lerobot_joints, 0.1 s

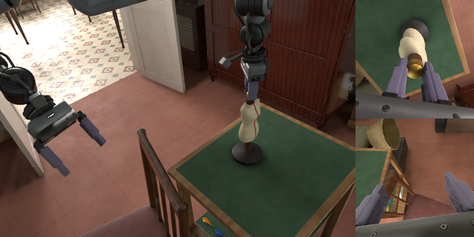R joints 16 68 -23 118 -44 -23 -98, 531 -304 390, 67 30 -68, 41 -91 0, 94. L joints 102 35 -130 100 -56 5 -144, 481 233 293, -1 0 -100, -89 45 0, 26. Torso joints 630. Base. Camera 1032 -280 820, -71 31 -63, 49 86 -12
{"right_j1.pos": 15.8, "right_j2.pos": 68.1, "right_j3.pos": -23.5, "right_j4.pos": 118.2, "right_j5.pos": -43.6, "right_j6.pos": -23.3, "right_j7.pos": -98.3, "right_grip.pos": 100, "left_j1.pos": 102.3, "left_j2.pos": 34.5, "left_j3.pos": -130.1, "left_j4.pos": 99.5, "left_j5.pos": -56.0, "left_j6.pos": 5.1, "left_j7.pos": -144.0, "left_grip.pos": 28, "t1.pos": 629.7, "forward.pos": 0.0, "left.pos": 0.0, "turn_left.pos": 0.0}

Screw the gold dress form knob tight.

{"right_j1.pos": 15.8, "right_j2.pos": 68.1, "right_j3.pos": -23.5, "right_j4.pos": 118.3, "right_j5.pos": -43.6, "right_j6.pos": -23.3, "right_j7.pos": -98.3, "right_grip.pos": 100, "left_j1.pos": 102.1, "left_j2.pos": 34.4, "left_j3.pos": -130.2, "left_j4.pos": 99.3, "left_j5.pos": -55.8, "left_j6.pos": 5.1, "left_j7.pos": -144.4, "left_grip.pos": 54, "t1.pos": 629.5, "forward.pos": 0.0, "left.pos": -0.1, "turn_left.pos": 0.0}
